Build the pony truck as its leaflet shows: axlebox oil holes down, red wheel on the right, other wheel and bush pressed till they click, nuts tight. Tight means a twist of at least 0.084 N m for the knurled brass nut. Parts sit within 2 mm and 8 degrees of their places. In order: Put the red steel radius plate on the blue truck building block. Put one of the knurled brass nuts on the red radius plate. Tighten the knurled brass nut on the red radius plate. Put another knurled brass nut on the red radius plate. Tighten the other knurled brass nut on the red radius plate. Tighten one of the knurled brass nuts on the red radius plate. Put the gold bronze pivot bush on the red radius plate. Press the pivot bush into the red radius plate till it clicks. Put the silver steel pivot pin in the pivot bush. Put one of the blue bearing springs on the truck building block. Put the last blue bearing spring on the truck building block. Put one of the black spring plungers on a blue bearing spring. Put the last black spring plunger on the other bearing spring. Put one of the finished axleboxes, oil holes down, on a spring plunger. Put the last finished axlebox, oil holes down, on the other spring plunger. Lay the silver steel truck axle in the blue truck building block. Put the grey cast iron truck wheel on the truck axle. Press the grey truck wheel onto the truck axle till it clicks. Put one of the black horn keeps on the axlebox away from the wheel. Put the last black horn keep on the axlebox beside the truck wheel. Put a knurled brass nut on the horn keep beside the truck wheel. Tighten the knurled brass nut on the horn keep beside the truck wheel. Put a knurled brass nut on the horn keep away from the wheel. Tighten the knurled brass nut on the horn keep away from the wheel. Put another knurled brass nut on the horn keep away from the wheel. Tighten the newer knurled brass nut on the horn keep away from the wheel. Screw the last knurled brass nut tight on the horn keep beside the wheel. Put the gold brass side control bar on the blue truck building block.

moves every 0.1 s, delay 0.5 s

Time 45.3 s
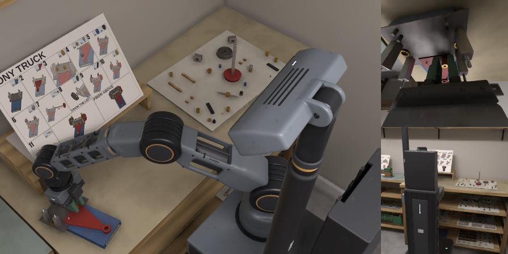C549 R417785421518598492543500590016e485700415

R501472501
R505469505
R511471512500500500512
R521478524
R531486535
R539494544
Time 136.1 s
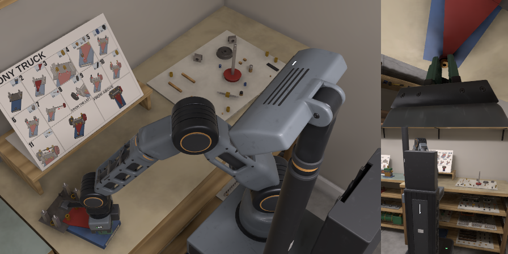C549 R441785403500600501494499600017e503678405

hold
R501496500
R502491501
R507484505
R515479511500499500504
R526477522500497500500
R535479532501496500500
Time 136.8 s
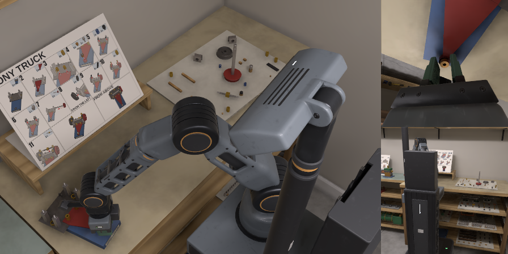C549 R441785403500600501494499600026e503678405

R541481541501493499500
R543483546501491499500
R544484549501491499500
R544485549501490499500
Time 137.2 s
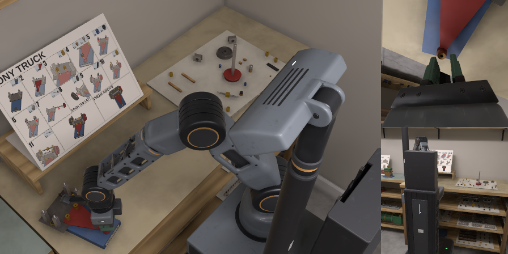C549 R444779405500600501494499600026e508674406

R543486550501490499500
R543488550500490499500
R542488551500490499500
R542489552500490499500
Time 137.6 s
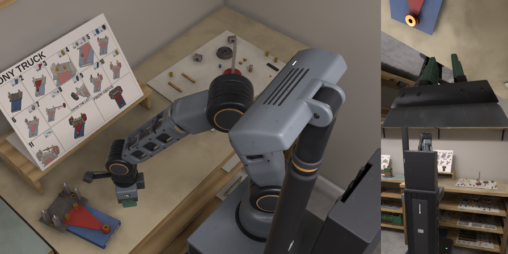C549 R460771421500600501484499599030e524666412

R542489552500490499500
R542490552500490500500
R541490552501490500500
R541491553501490499500
